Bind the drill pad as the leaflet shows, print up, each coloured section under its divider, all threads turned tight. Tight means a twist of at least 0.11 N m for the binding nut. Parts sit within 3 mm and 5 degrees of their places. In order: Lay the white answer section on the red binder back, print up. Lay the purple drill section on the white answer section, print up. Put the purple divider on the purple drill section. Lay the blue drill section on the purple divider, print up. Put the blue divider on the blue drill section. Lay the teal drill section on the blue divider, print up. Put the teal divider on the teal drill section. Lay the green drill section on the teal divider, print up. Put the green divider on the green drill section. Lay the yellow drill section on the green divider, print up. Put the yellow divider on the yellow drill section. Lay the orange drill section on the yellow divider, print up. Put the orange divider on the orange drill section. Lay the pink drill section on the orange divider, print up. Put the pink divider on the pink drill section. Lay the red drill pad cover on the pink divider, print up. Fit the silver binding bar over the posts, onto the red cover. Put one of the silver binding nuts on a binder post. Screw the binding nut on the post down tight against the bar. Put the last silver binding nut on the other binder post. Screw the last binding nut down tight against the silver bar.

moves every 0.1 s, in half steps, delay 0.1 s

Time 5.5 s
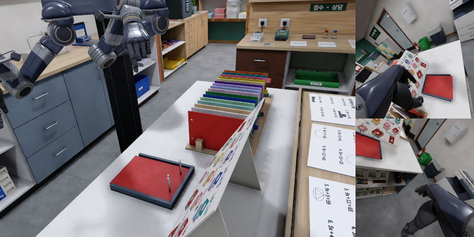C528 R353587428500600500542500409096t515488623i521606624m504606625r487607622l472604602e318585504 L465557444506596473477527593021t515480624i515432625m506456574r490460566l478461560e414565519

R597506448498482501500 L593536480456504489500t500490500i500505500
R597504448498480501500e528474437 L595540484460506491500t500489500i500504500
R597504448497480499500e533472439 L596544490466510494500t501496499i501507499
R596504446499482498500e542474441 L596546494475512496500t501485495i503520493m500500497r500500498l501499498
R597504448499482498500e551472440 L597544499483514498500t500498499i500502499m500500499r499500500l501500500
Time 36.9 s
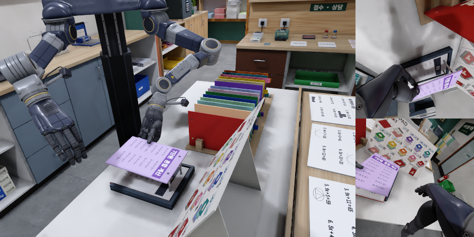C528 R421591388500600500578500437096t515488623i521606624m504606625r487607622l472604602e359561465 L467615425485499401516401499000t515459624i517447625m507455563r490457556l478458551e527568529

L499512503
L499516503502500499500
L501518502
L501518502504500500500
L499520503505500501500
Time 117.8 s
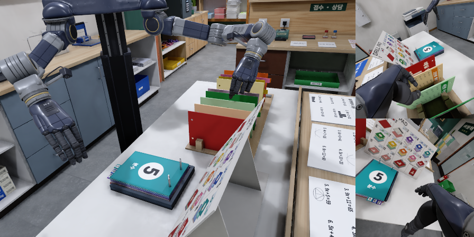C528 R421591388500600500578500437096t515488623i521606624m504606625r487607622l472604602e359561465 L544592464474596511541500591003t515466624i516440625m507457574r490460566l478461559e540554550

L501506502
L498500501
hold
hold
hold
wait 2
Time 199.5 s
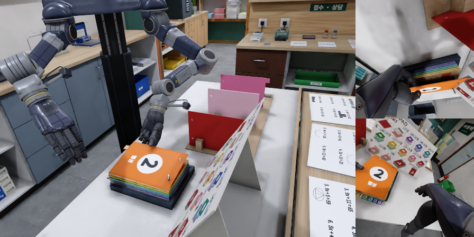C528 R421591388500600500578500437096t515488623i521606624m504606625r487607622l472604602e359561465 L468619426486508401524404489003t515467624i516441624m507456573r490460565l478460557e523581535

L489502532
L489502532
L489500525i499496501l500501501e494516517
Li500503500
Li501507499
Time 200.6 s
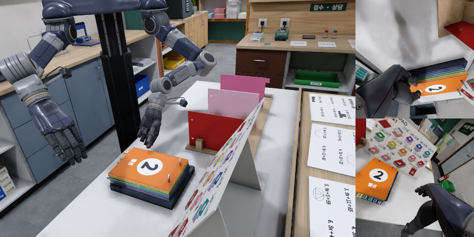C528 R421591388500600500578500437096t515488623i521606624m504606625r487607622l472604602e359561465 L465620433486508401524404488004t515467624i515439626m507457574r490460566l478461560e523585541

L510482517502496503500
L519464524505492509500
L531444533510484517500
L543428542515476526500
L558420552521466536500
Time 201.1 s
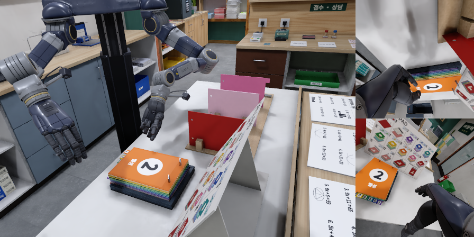C528 R421591388500600500578500437096t515488623i521606624m504606625r487607622l472604602e359561465 L471611439494513401534407485004t515467624i515439626m507457574r490460566l478461560e528581547

L569420559526460545500
L576426562529454550500
L579436560533450552500
L583452558533448552500
L585468554533446552500
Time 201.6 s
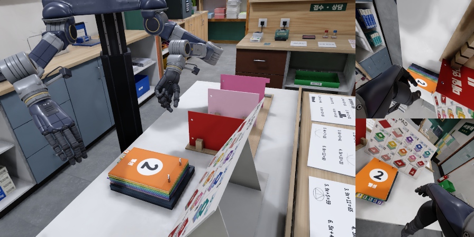C528 R421591388500600500578500437096t515488623i521606624m504606625r487607622l472604602e359561465 L492593455521543412575436487004t515467624i515439626m507457574r490460566l478461560e533576559

L587482553533444552500
L590490551534444550500
L593494547533444548500
L593496543533444548500e508484521
L596498541534444545500e511476514
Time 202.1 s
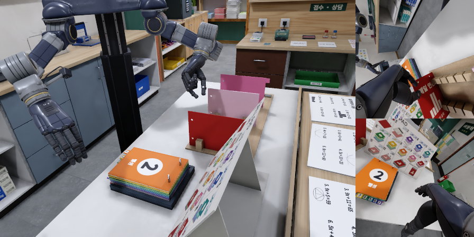C528 R421591388500600500578500437096t515488623i521606624m504606625r487607622l472604602e359561465 L517591470529579446596478519004t515467624i515439626m507457574r490460566l478461560e534574569

L599500539535444544500e513474506
L598500537535444544500e513472499
L596502534534442542500e514470492
L590502531534442542500e514468485
L580504525533446541500e515468477
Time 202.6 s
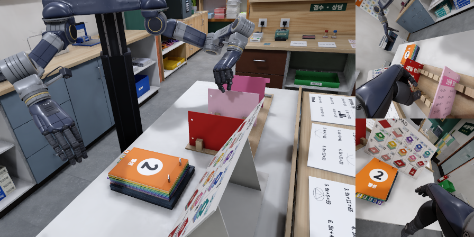C528 R421591388500600500578500437096t515488623i521606624m504606625r487607622l472604602e359561465 L543592481508599487577502564004t515467624i515439626m507457574r490460566l478461560e538567569

L559504517531450537500
L539504512528456532500
L520502507520468523500
L509500504514478515500
L501500502508486509500
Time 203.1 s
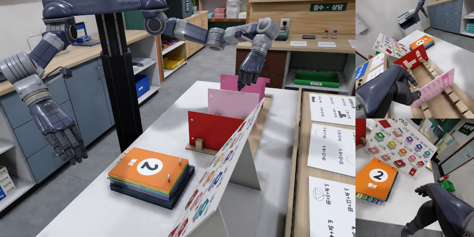C528 R421591388500600500578500437096t515488623i521606624m504606625r487607622l472604602e359561465 L555593485478597510545501589004t515467624i515439626m507457574r490460566l478461560e540562564

hold
L496500500502498499500
hold
L498498501500500500500
hold
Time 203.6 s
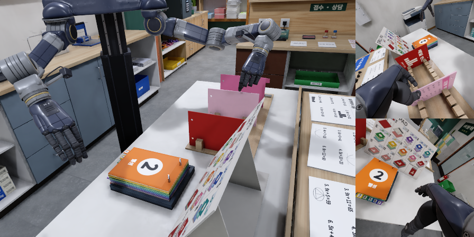C528 R421591388500600500578500437096t515488623i521606624m504606625r487607622l472604602e359561465 L555594485475596512541500591004t515467624i515439626m507457574r490460566l478461560e540562563

hold
hold
hold
L497498502
L494498501
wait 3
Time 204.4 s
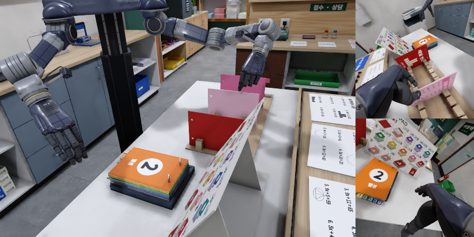C528 R421591388500600500578500437096t515488623i521606624m504606625r487607622l472604602e359561465 L555594485475596512541500591004t515467624i515439626m507457574r490460566l478461560e539562563

L497504502
L497512502
L497520502
L497526502
L497524502
L498516501
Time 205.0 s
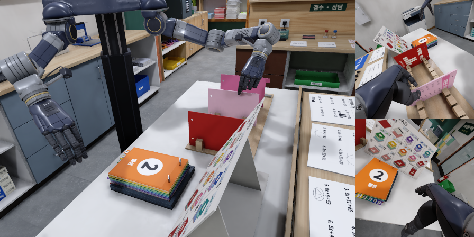C528 R421591388500600500578500437096t515488623i521606624m504606625r487607622l472604602e359561465 L554599485475596512541500591004t515467624i515439626m507457574r490460566l478461560e538566564

L498506501
hold
hold
Lt500497500i501504500
Lt500496500i501505500
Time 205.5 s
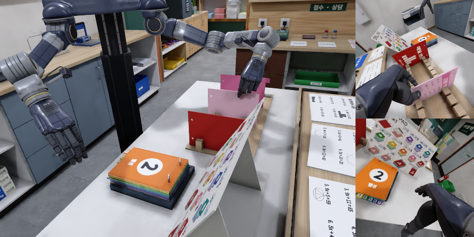C528 R421591388500600500578500437096t515488623i521606624m504606625r487607622l472604602e359561465 L554600485475596512541500591003t515466624i516440626m507457574r490460566l478461560e538566564

Lt500496500i501505500
Lt500496500i500505500
Lt500496500i500505500
Lt500496500i500503500
Lt500494498i501508497
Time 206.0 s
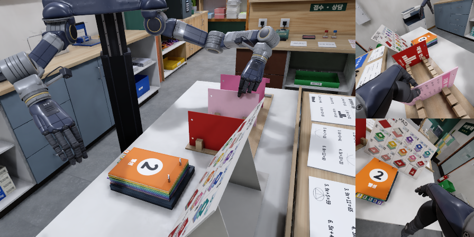C528 R421591388500600500578500437096t515488623i521606624m504606625r487607622l472604602e359561465 L554600485475596512541500591000t515462625i516445626m507457574r490460566l478461560e538566564

Lt502483493i504519492m500500497r500500498l501499498
Lt503473487i506528485r500500497
Lt503470485i506529484m500500497l501499497
Li506530484m500500497r500500497
L497492502m500500497r500500497l500500498
L497484502m500500497l500500498e504486500
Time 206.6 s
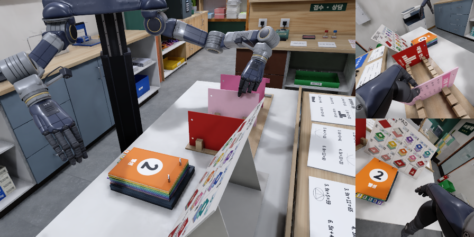C528 R421591388500600500578500437096t515488623i521606624m504606625r487607622l472604602e359561465 L554600485475596512541500591000t515460624i517448626m507456570r490460562l479460556e538566564

L497464502499500498500i506530483m500500497r500500497l500500498
L497442502498502497500
L490418499496506493500m500500497r500499497l500499498
L482402492496512489500
L468394484490522478500e513446487
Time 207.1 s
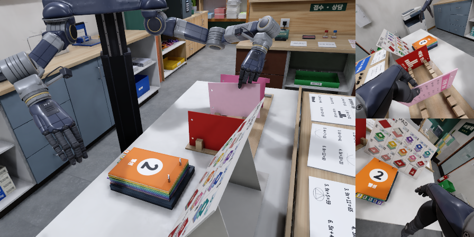C528 R421591388500600500578500437096t515488623i521606624m504606625r487607622l472604602e359561465 L554586485479597510544500590000t515460624i517448626m507456565r490459558l478459553e541558564

L455394478483532468500t504471486m500499498r500499498l500499498e512444488
L441400470480540458500e507452484
L428408464476548451500e505454474
L420424459473552446500t506471486r499498499e503462473
L416442456472554445500e501468469
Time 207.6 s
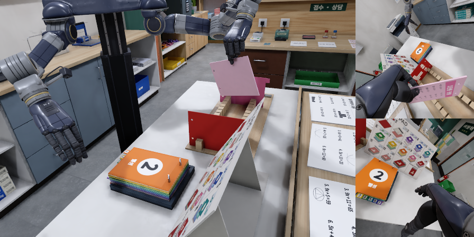C528 R421591388500600500578500437096t515488623i521606624m504606625r487607622l472604602e359561465 L541560476516598493572493569000t514460624i517448626m507455563r490458556l478458551e543545559

L416464456473554446500e499478470
L416482456473554446500
L418494455473556446500
L421502456473556446500
L422510458474554448500e493504469
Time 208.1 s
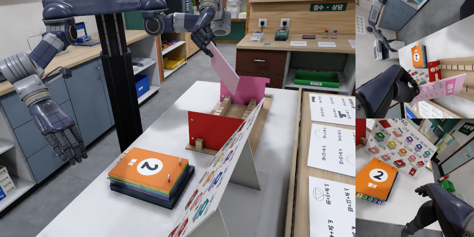C528 R421591388500600500578500437096t515488623i521606624m504606625r487607622l472604602e359561465 L520552462548573452588463531000t514460624i517448626m507455563r489457556l478458551e542543551

L424516457474554448500e494504474
L425530456474554448500
L425550456475554450500
L428574452476554451500
L429594451476554451500e489548481
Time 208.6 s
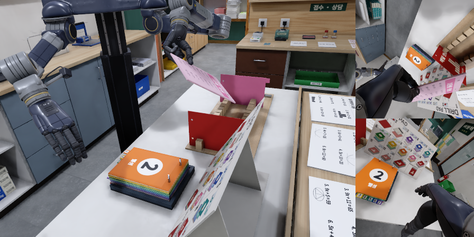C528 R421591388500600500578500437096t515488623i521606624m504606625r487607622l472604602e359560465 L499560448540534415569428503000t515460624i517448626m507455563r489457556l478458551e540549544

L430608453478554450500e486552480
L430614453479552452500e482556478
L435614452479548457500
L437614456482542462500
L444610461486532469500t506470485i506529484
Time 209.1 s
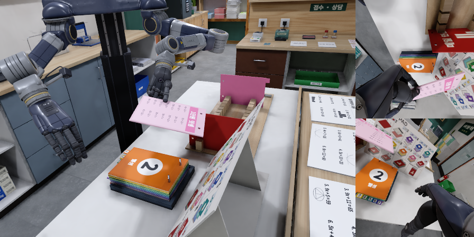C528 R421591388500600500578500437096t515488623i521606624m504606625r487607622l472604602e359561465 L478588433502504400531405497000t515460624i517448625m507455563r489457556l478458551e534563537

L455600466490524478500
L467578475495514487500
L479554484498506492500
L490532492
L498516497500500500500
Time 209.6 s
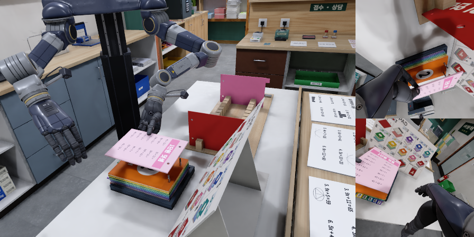C528 R421591388500600500578500437096t515488623i521606624m504606625r487607622l472604602e359561465 L467609426486498401515401500000t515460624i517448625m507455563r489457556l478458551e527573532

hold
L501500502
hold
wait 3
L504498502
hold
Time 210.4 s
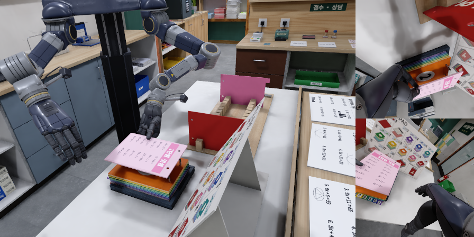C528 R421591388500600500578500437096t515488623i521606624m504606625r487607622l472604602e359561465 L467611425486498401515401499000t515460624i517448625m507455563r489457556l478458551e527573532

hold
hold
hold
hold
hold
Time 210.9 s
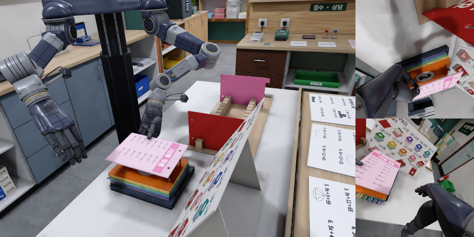C528 R421591388500600500578500437096t515488623i521606624m504606625r487607622l472604602e359561465 L468611425486498401515401499000t515460624i517448625m507455563r489457556l478458551e527573532

hold
Lt507470485
L499500503498500501500
L499504503500502504500
L499510503500502504500
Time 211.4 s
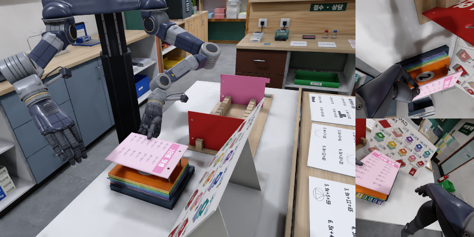C528 R421591388500600500578500437096t515488623i521606624m504606625r487607622l472604602e359561465 L468611425486498401516401500000t516460624i517448625m507455563r489457556l478458551e527573532

L499518503499502503500
L499520503499502503500
L499512503
L499510503
L499510503499500503500
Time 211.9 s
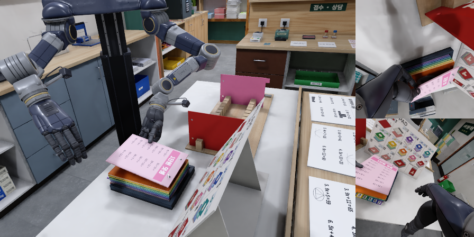C528 R421591388500600500578500437096t515488623i521606624m504606625r487607622l472604602e359561465 L468615426485498401519402499000t516461624i517448625m507455563r489457556l478458551e526575533

L499512503501500506500
L501512502502500508500
L500508500502500508500
L501506502501500506500
L499502503500500504500
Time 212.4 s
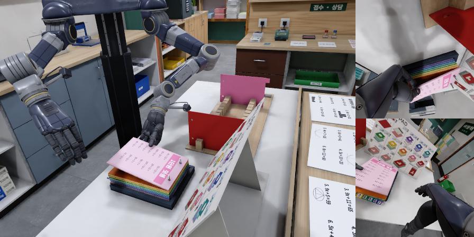C528 R421591388500600500578500437096t515488623i521606624m504606625r487607622l472604602e359561465 L468618425485499401524403497000t516460624i517448625m507455563r489457556l478458551e526575534

hold
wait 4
Lt503482493i503516493
L498500501t500498500i500502500
Lt500501500i500499500
Lt501503500i500498500
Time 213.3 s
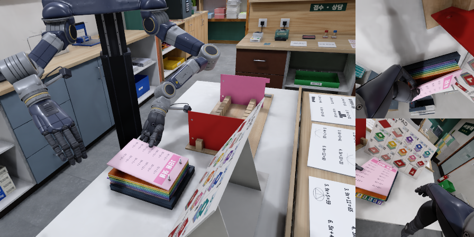C528 R421591388500600500578500437096t515488623i521606624m504606625r487607622l472604602e359561465 L468619425485499401526403497000t515462625i516446626m507455563r489457556l478458551e526575534

Lt501503499i500497499
Lt501505499i499494499m500500502r500501502l500501501
Li499493500r500502504l501502503
Lt500502500i499491500m500501507r501504505l501502506
L499502505i498490501m500501504r500501506l500500504
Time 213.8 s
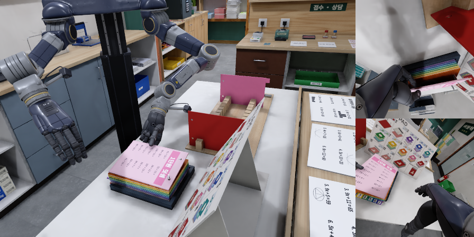C528 R421591388500600500578500437096t515488623i521606624m504606625r487607622l472604602e359561465 L468618425485498401526403498002t516467624i516445624m507455565r490458558l478460553e526575534

L496506509i498490502m500502505r500500504l500500502
L493508516i498489503m500501504r500499503l500500502
L490506527i498489503r500500502
L489502532m499500502r500500502
L487502533i499495501m499499502l501500501
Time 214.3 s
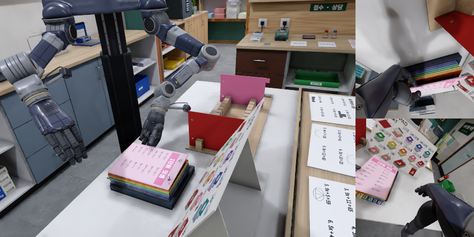C528 R421591388500600500578500437096t515488623i521606624m504606625r487607622l472604602e359561465 L467619429485499401526403497005t515467624i515438625m507457573r490459564l478460558e526578538

L490500527r500500501
Li500501500l500500501
Li501504499l500501501
Li501506499
hold
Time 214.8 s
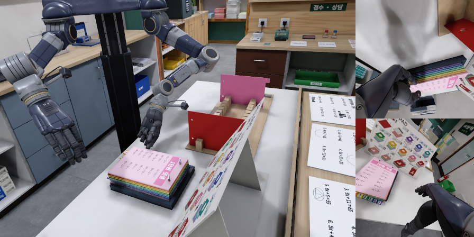C528 R421591388500600500578500437096t515488623i521606624m504606625r487607622l472604602e359561465 L465619433485499401526403497006t515467624i515436626m506456574r490459566l478461559e526580540

hold
hold
L501498506
L503490510501498502500
L509464516505496504500e513484506
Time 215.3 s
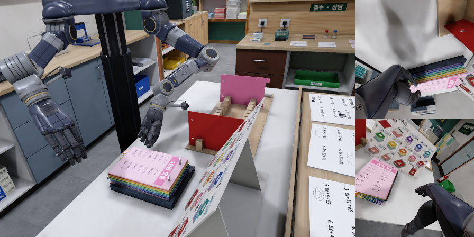C528 R421591388500600500578500437096t515488623i521606624m504606625r487607622l472604602e359561465 L466619434485499401526404497004t515467624i516440625m506456574r490459566l478461559e527579541

L519436521507492508500e526462505
L535412528514484515500e537440508
L550400538521476525500
L567404551529466534500
L583418562535460540500t500499500
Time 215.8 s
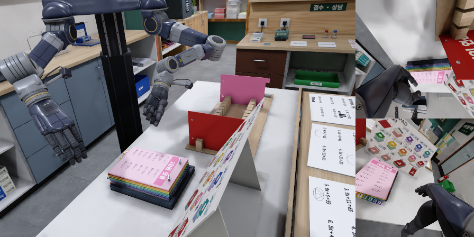C528 R421591388500600500578500437096t515488623i521606624m504606625r487607622l472604602e359561465 L478597443503515401545411488004t515467624i516440625m506456574r490459566l478461559e537564547

L596444569539454547500
L604468574540450548500
L606482577540448548500
L606490577538446549500
L606492577537444550500
